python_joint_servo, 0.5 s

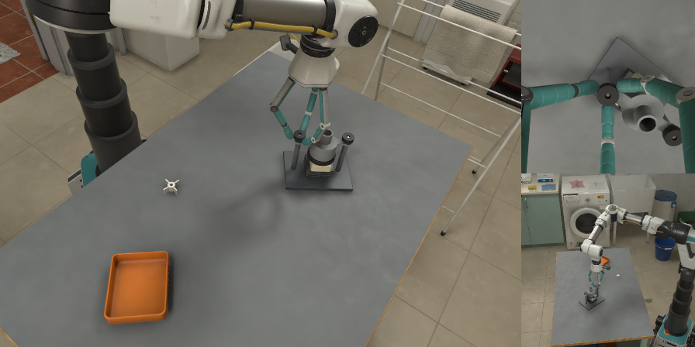R joints 14 97 -28 98 -85 75 -162, 384 -533 120, 0 0 -100, 97 -24 0, 24, tips 0 -18 199, 16 8 200, -16 9 200. Torso joints 427. Base. Camera 64 -1062 706, 27 59 -76, 94 -34 7
arm.servo_j([0.249, 1.696, -0.494, 1.702, -1.486, 1.307, -2.819])
arm.gripper.move(0.024)
arm.move_thumb(0.000, -0.018, 0.199)
arm.move_index(0.016, 0.008, 0.200)
arm.move_middle(-0.016, 0.009, 0.200)
torso.move(0.427)
base.move(0.000, 0.000, 0.000)

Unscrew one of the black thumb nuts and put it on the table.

arm.servo_j([0.227, 1.705, -0.477, 1.704, -1.478, 1.300, -1.682])
arm.gripper.move(0.030)
arm.move_thumb(0.000, -0.020, 0.199)
arm.move_index(0.018, 0.011, 0.200)
arm.move_middle(-0.019, 0.010, 0.200)
